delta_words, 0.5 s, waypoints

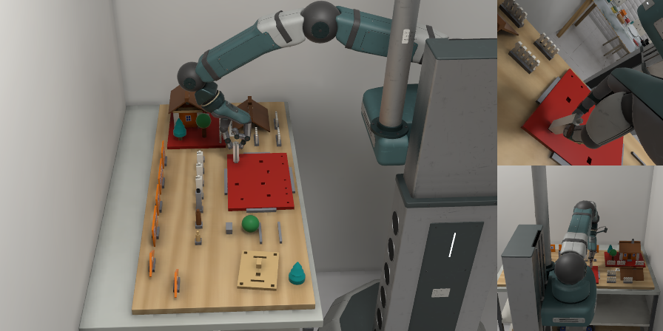R -39 1029 1497, -1 99 -10, 100 2 4, 5, tips 15 32 124, 16 59 126, 6 44 70. Base. Camera 1118, 0 59 81, 100 1 0

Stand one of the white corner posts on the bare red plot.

R down 4 close 4t500503499i500497499m500500500 B500500500
